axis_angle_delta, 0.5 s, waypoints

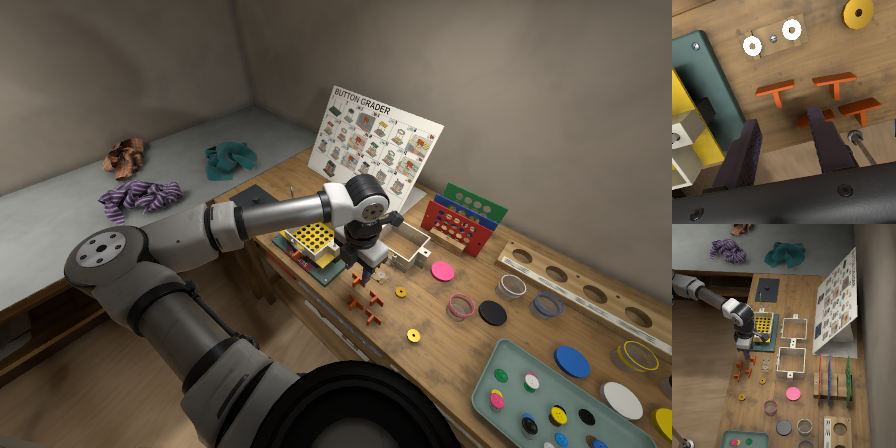R 582 19 79, 0 0 -100, -61 -79 0, 42. Base. Head 10 47. Camera 249 14 594, 67 11 -73, 17 -99 0

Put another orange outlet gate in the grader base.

position: 0.3 0.5 -1.3; rotation: 0.50 -0.72 0.48 0.3
base: 0.0 0.0 0.0
head: 0.2 -0.1
